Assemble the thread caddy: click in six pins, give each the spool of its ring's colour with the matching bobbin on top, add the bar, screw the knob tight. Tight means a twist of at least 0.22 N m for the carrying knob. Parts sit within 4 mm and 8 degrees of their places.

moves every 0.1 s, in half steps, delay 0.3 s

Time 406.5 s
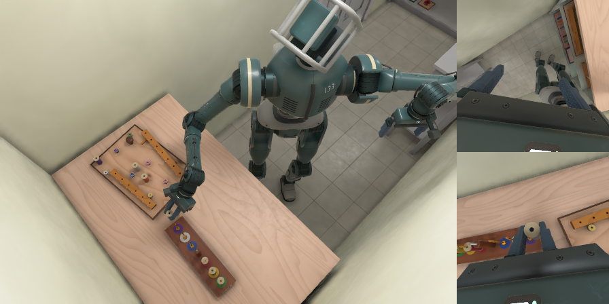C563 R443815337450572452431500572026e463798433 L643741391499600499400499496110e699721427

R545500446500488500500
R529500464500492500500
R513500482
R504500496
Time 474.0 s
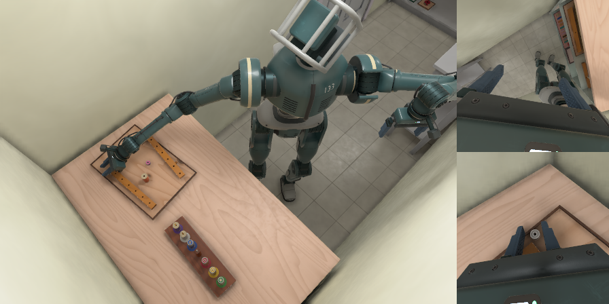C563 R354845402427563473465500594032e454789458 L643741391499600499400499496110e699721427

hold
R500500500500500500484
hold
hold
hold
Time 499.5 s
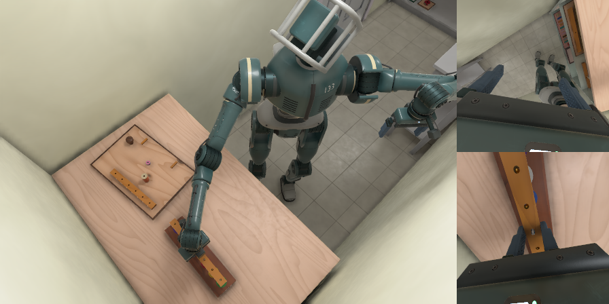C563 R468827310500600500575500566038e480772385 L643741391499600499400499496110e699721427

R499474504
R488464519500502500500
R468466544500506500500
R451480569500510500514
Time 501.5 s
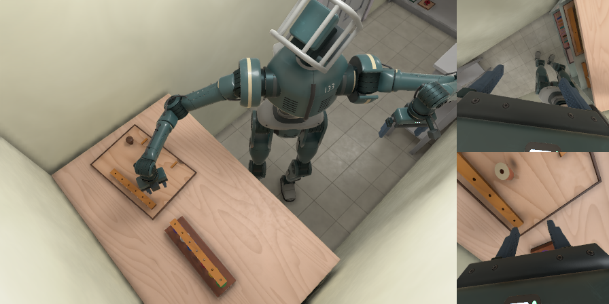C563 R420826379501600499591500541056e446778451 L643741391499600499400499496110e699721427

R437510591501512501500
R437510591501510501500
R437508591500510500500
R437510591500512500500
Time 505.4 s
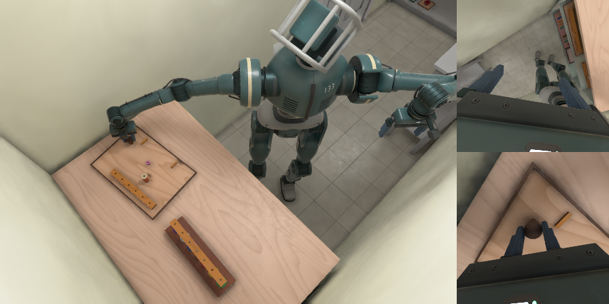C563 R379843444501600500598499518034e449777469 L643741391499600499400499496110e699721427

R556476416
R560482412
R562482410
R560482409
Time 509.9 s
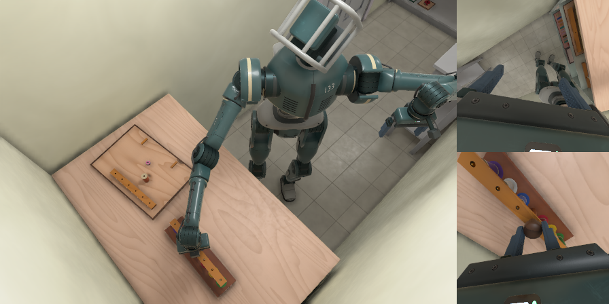C563 R468818310500600500598500520034e477770385 L643741391499600499400499496110e699721427

R500504500500596500500
R499504499500606500500
R499504499500606500500
R499504499500606500500
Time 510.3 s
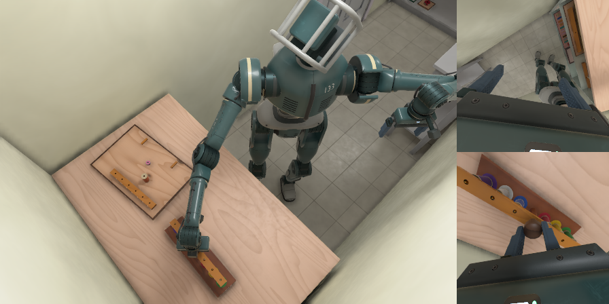C563 R468818310500600500598500479034e478771385 L643741391499600499400499496110e699721427

R499504499500608500500
R499504499500610500500
R497504500500608500500
R497504500500608500500
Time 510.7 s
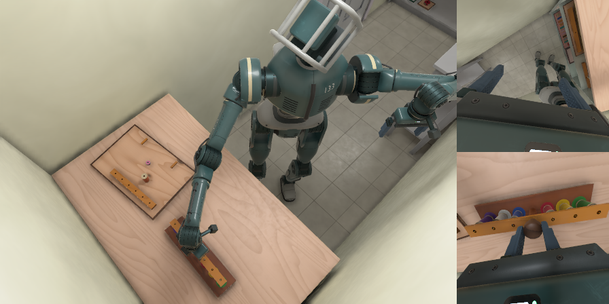C563 R468818310500600500555500417034e481772384 L643741391499600499400499496110e699721427

R497504500500608500500
R497504500500608500500e506504500
R497504500500608500500
R497504500500608500500
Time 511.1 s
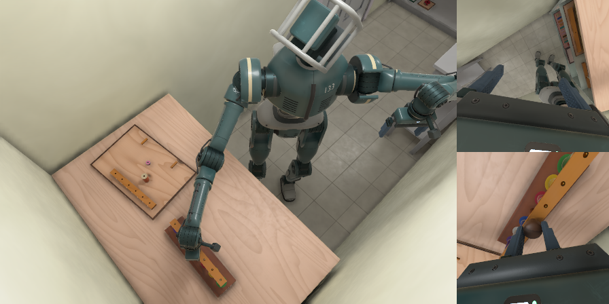C563 R468818310500600500480500402034e483773383 L643741391499600499400499496110e699721427

R497504500500606500500
R497504500500586500500
R499504501501564501500
R499504501501534501500
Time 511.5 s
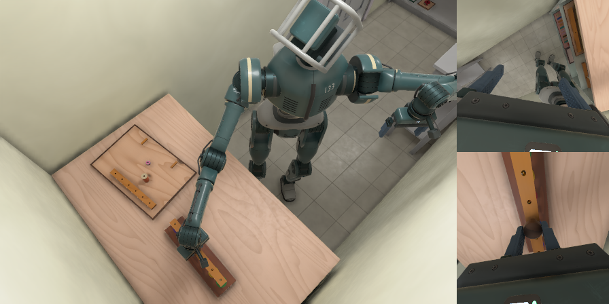C563 R468818310500600499417500444034e485774383 L643741391499600499400499496110e699721427

R499504501500512500500
hold
hold
R499504501503500500510
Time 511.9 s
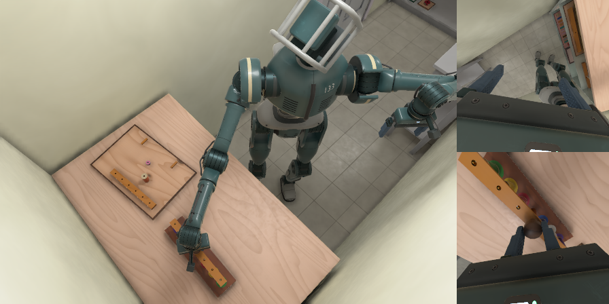C563 R468818310500600499402500480034e487775383 L643741391499600499400499496110e699721427

hold
R497502500500498500500
R499498499
R500498500500496500500
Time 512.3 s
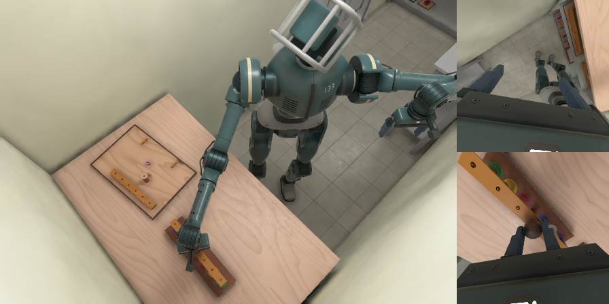C563 R468819310500600500402500481042e487774382 L643741391499600499400499496110e699721427

R500498500500478500500
R500500500500452500500
R500500500500422500500
R500500500500400500500
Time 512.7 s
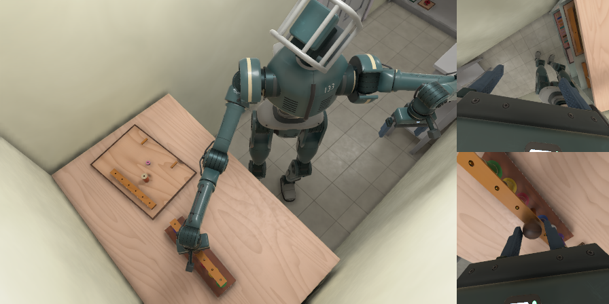C563 R468819310500600500402500478044e486774382 L643741391499600499400499496110e699721427

R500500500500392500500
R500500500500388500500
R500500500500388500500
R501500499499388499500e482492505
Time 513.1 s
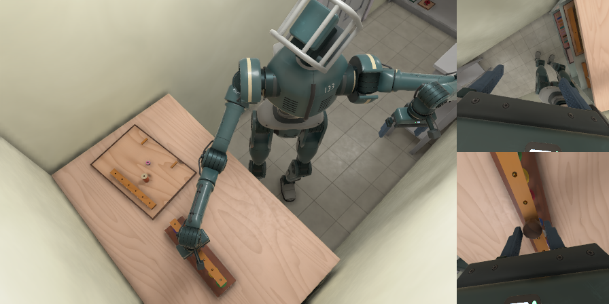C563 R468819310500600500432500427044e484774383 L643741391499600499400499496110e699721427

R500500500500388500500
R499500501500388500500
R500500500501388499500
R500500500501388499500
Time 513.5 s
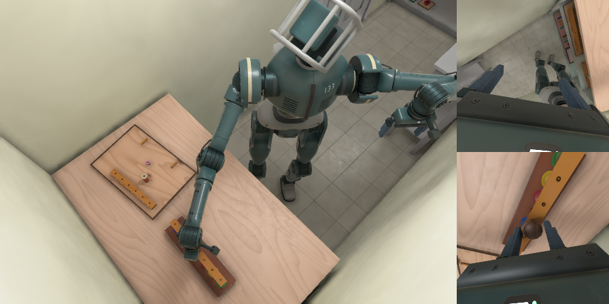C563 R468819310500600499507500400044e481772384 L643741391499600499400499496110e699721427

R501500499500388500500
R500500500500388500500
R500498500500388500500
R500500500500388500500
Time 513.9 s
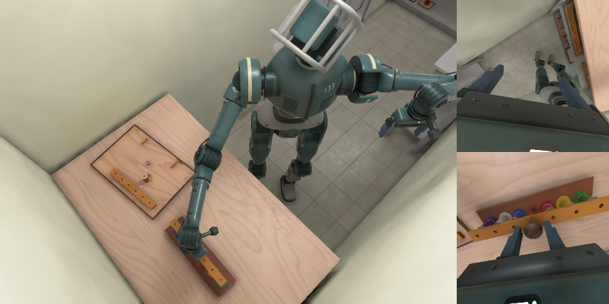C563 R468819310500600500578500437044e479771384 L643741391499600499400499496110e699721427

R501500499500388500500
R500500500500388500500
R500500500500386500500
R500500500500388500500
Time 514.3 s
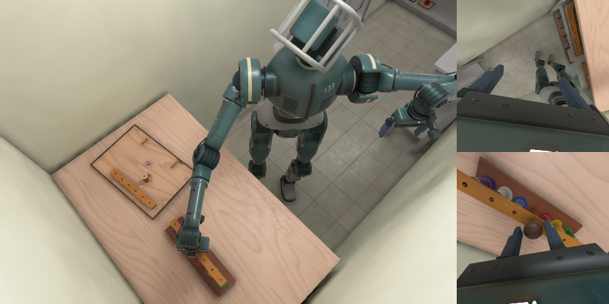C563 R468819310500600500599500514044e478770385 L643741391499600499400499496110e699721427

R500500500500388500500
R500500500500392500500
R500500500500410500500
R500500500500436500500
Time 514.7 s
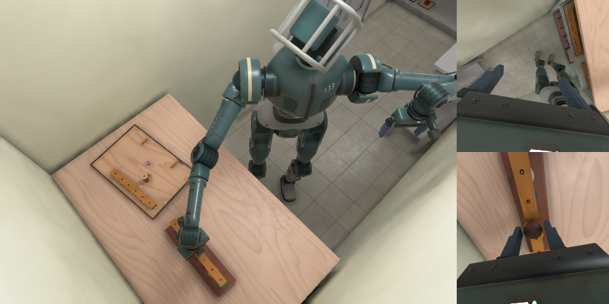C563 R468819310500600500558500582044e476768385 L643741391499600499400499496110e699721427

R500500500500464500500
hold
hold
R500500500500500500483
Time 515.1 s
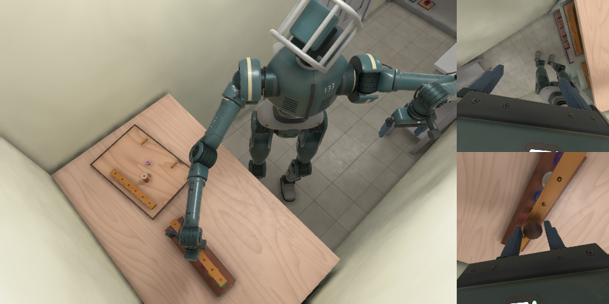C563 R468819310500600500503500600044e475768385 L643741391499600499400499496110e699721427

hold
hold
hold
R500500500500504500500
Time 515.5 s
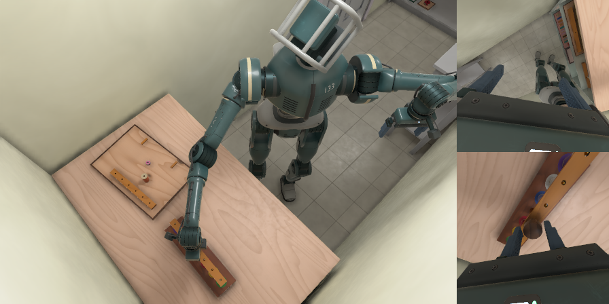C563 R468819310500600500500500600036e475768385 L643741391499600499400499496110e699721427

R500500500500522500492
R500500500500546500500
R500500500500574500500
R500500500500594500500
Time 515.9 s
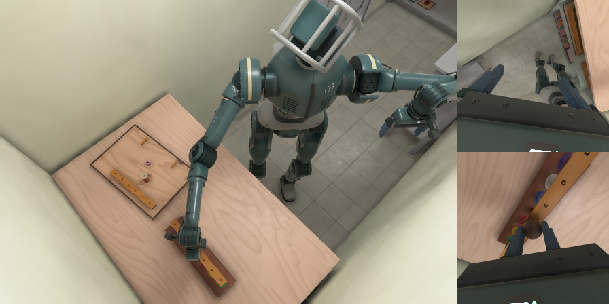C563 R468819310500600500503500600034e475768385 L643741391499600499400499496110e699721427

R500500500500604500500
R500500500500606500500e501502499
R500500500500608500500
R500500500500606500500
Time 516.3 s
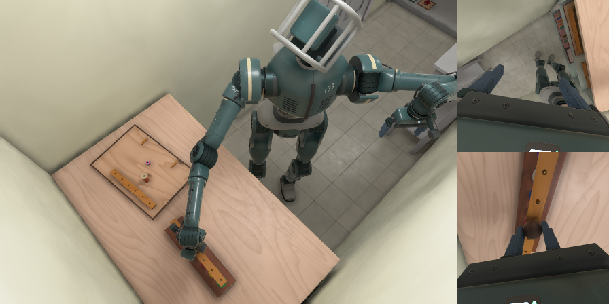C563 R468819310500600500556500583034e477769385 L643741391499600499400499496110e699721427

R500500500500606500500
R500500500500606500500
R499500501500608500500
R500500500500608500500
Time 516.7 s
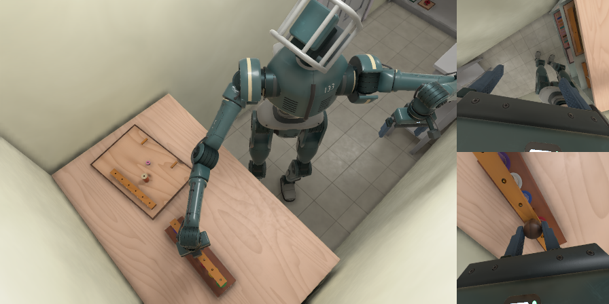C563 R468819310500600500598500520034e478770385 L643741391499600499400499496110e699721427

R500500500500608500500
R500500500500606500500
R500500500500606500500
R500500500500606500500
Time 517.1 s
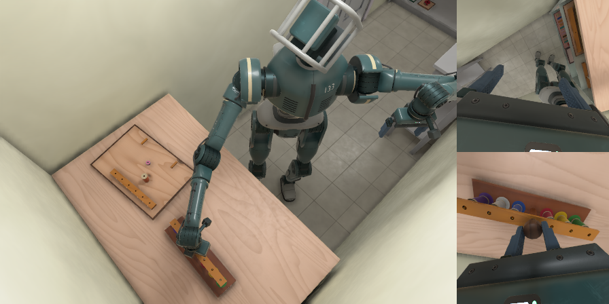C563 R468819310500600500584500445034e480771384 L643741391499600499400499496110e699721427

R500500500500606500500
R500500500500606500500
R500500500500606500500
R500500500500608500500e506502500
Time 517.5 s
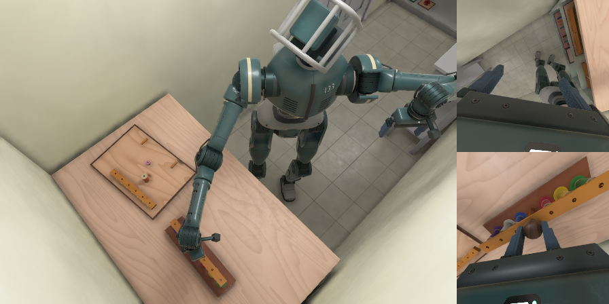C563 R468819310500600500521500402034e482773384 L643741391499600499400499496110e699721427

R500500500500608500500
R500500500500606500500
R500500500500606500500
R499500499500602500500
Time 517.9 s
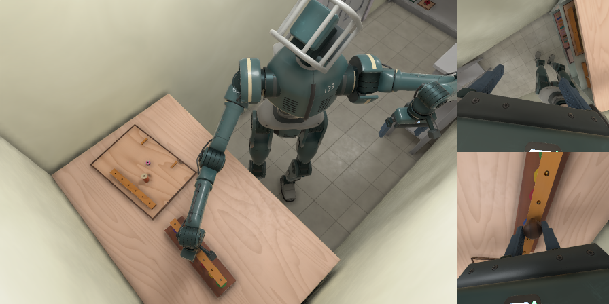C563 R468819310500600500446500416034e484773383 L643741391499600499400499496110e699721427

R499500499500584500500
R499500499500562500500
R499500499500534500500
R499500499500512500500
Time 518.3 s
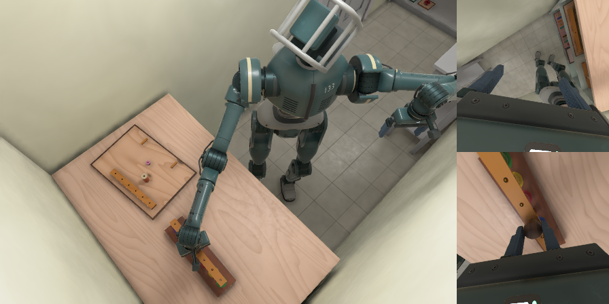C563 R468819310500600500403500474034e486774383 L643741391499600499400499496110e699721427

hold
hold
R499500499500498500510
hold
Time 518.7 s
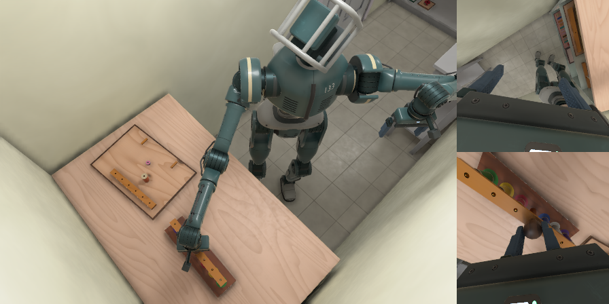C563 R468819310500600500400500496034e487774382 L643741391499600499400499496110e699721427

hold
R500500500500500500500
R500500500500488500500
R500500500500468500500
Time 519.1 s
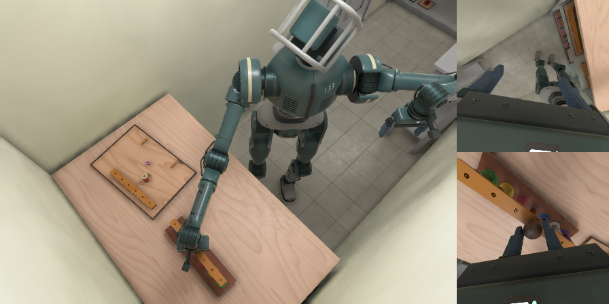C563 R468819310500600500400500495044e487774382 L643741391499600499400499496110e699721427

R500500500500440500500
R500500500500416500500
R499500501500400500500
R500500500500394500500
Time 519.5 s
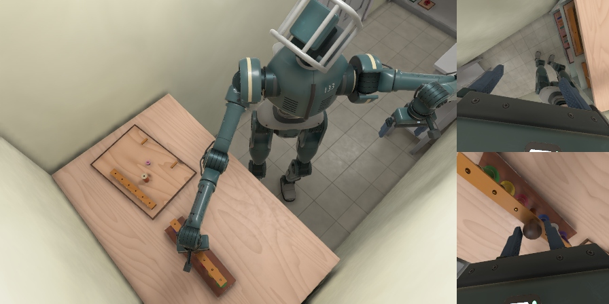C563 R468819310500600500402500480044e486774382 L643741391499600499400499496110e699721427

R500500500500394500500
R500500500500394500500e482494505
R500500500500394500500
R500500500501394499500
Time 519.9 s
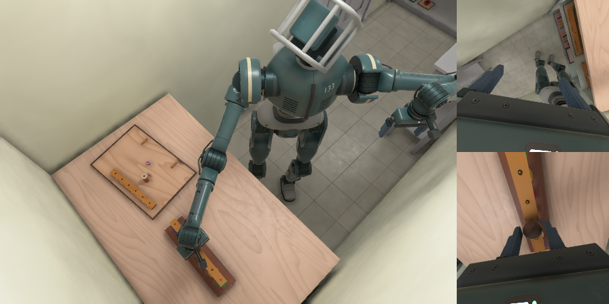C563 R468819310500600500440500420044e484774383 L643741391499600499400499496110e699721427

R503500500501392499500
R503500500500394500500
R500500500500394500500
R497500500500394500500
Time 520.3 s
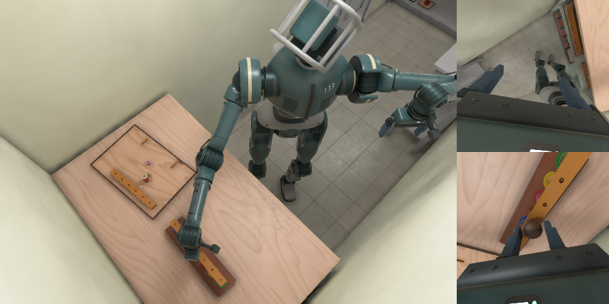C563 R468819310500600500513500401044e481772384 L643741391499600499400499496110e699721427

R500500500500394500500
R501500501501394499500
R500500500501394499500
R500500500500396500500
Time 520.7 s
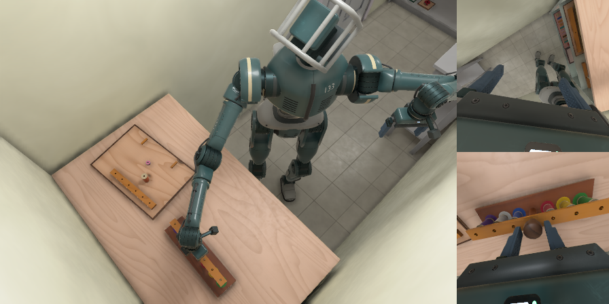C563 R468819310499600500579500438044e479771384 L643741391499600499400499496110e699721427

R500500500500394500500
R500500500500394500500
R500500500500394500500
R500500500500394500500
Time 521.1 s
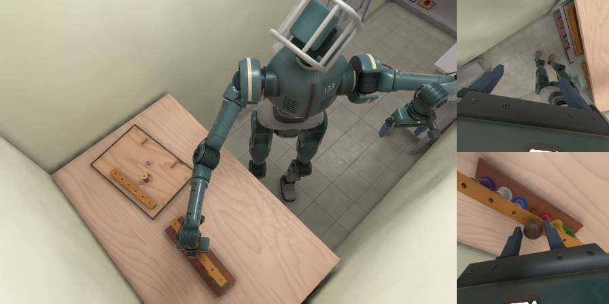C563 R468819310500600500599500511044e478770385 L643741391499600499400499496110e699721427

R500500500500394500500
R500500500500394500500
R500500500500404500500
R500500500500426500500
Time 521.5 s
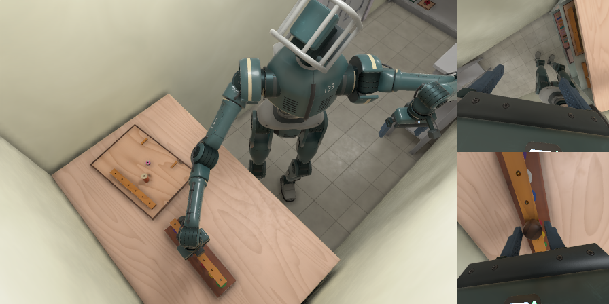C563 R468819310499600500563500578044e476769385 L643741391499600499400499496110e699721427

R500500500500454500500
R500500500500480500500
hold
hold
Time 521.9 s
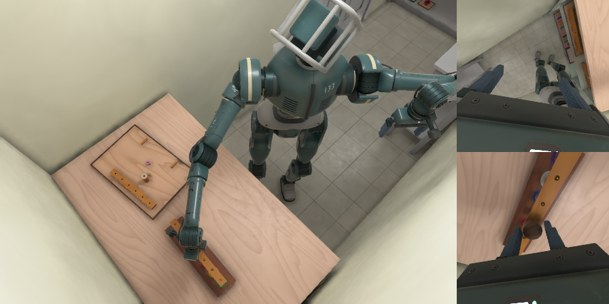C563 R468819310499600500506500600044e475768385 L643741391499600499400499496110e699721427

R500500500501500499483
hold
hold
hold
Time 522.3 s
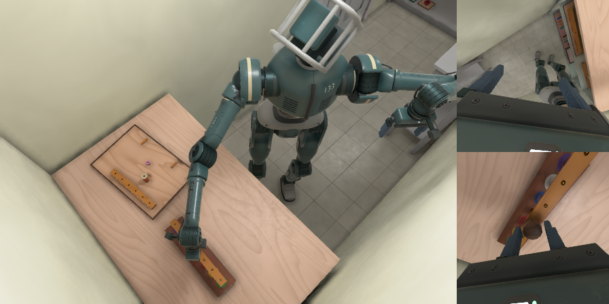C563 R468819310499600500501500600043e475768385 L643741391499600499400499496110e699721427

R500500500500512500500
R500500500500532500492
R500500500500558500500
R500500500500584500500
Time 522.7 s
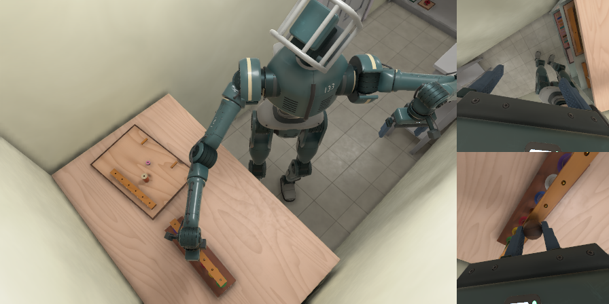C563 R468819310500600500502500600034e476768385 L643741391499600499400499496110e699721427

R500500500500602500500e500502500
R500500500500606500500
R500500500500608500500
R500500500500608500500
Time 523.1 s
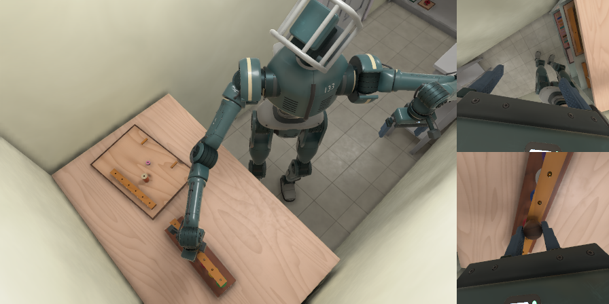C563 R468819310500600500548500588034e476768385 L643741391499600499400499496110e699721427

R500500500500606500500
R500500500500606500500
R500500500501608501500
R500500500501606501500
